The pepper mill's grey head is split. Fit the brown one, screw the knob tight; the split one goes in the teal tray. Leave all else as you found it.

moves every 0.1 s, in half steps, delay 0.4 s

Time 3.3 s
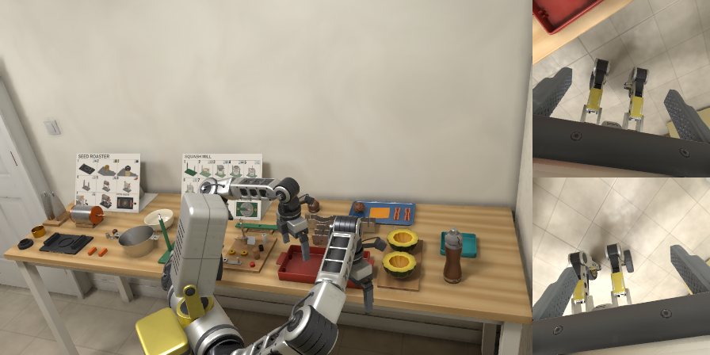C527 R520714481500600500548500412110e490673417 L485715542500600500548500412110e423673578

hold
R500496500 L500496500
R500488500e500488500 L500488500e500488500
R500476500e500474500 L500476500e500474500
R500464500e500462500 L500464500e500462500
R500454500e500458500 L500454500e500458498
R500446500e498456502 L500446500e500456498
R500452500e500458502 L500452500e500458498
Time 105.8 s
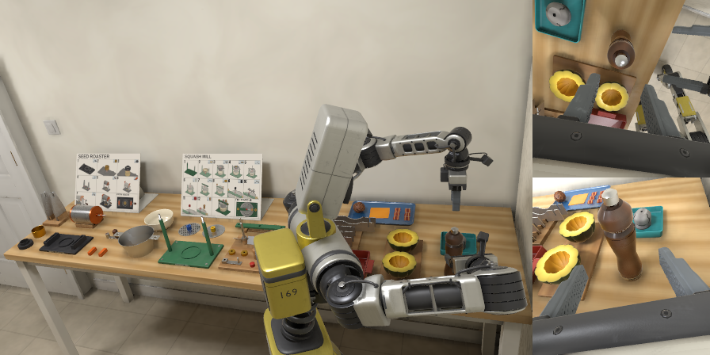C527 R609730529507542590600500492085e584667424 L611700552499600500472500404050e554664592

hold
hold
hold
hold
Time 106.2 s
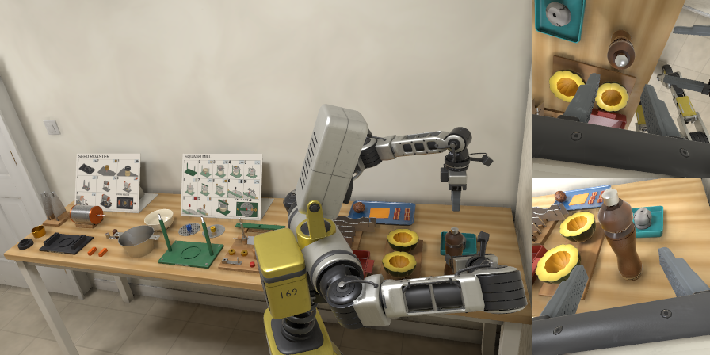C527 R609730529507542590600500492085e584666424 L611700552499600500472500404050e554664592

hold
hold
hold
hold
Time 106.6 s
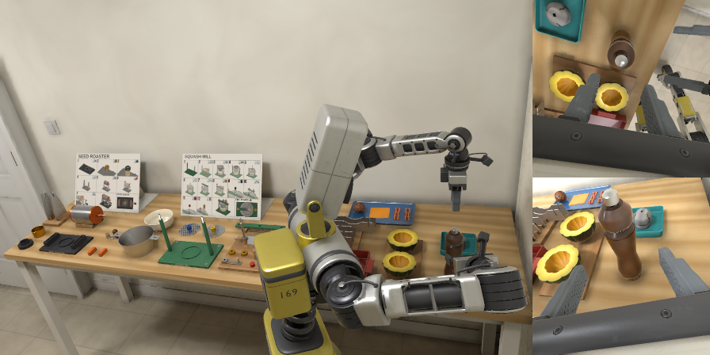C527 R609730529507542590600500492085e584666424 L611700552499600500472500404050e554664592

done
